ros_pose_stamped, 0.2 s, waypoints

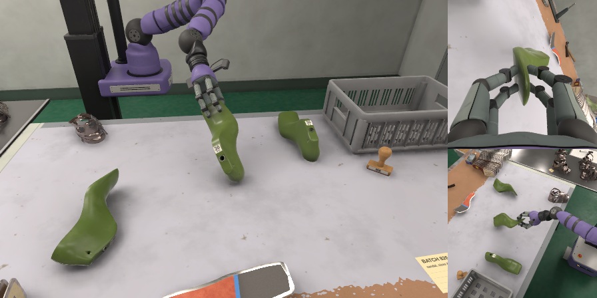R 345 -620 124, 24 -77 -59, -40 -63 67, 10, tips 18 -12 145, 18 14 146, -18 13 147, -18 -13 145. Camera 298 -1403 528, 7 82 -56, 100 -9 0
pose: {position: {x: 0.3446, y: -0.6203, z: 0.1244}, orientation: {x: 0.880, y: -0.136, z: 0.198, w: 0.410}}
gripper: {position: 0.0103}
thumb: {thumb_x: 0.0183, thumb_y: -0.0122, thumb_z: 0.1447}
index: {index_x: 0.0184, index_y: 0.0141, index_z: 0.1456}
middle: {middle_x: -0.0184, middle_y: 0.0129, middle_z: 0.1467}
ring: {ring_x: -0.0184, ring_y: -0.0127, ring_z: 0.1449}

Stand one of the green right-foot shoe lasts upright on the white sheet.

pose: {position: {x: 0.3540, y: -0.5998, z: 0.1229}, orientation: {x: 0.880, y: -0.080, z: 0.156, w: 0.442}}
gripper: {position: 0.0000}
thumb: {thumb_x: 0.0183, thumb_y: 0.0058, thumb_z: 0.1357}
index: {index_x: 0.0184, index_y: -0.0182, index_z: 0.1267}
middle: {middle_x: -0.0184, middle_y: -0.0251, middle_z: 0.1207}
ring: {ring_x: -0.0184, ring_y: 0.0208, ring_z: 0.1254}
